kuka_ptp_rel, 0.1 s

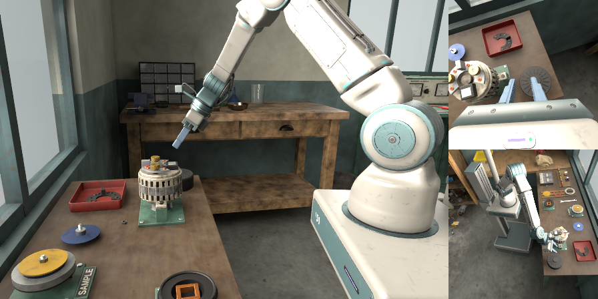R joints 40 38 -13 98 61 38 84, 529 -406 163, 55 0 -84, -1 -100 -1, 33. Torso joints 524. Base. Camera 367 554 412, 2 -96 -27, -100 -2 2

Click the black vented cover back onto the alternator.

PTP_REL {A1 5.20, A2 2.66, A3 4.33, A4 0.81, A5 8.66, A6 0.43, A7 -11.47}
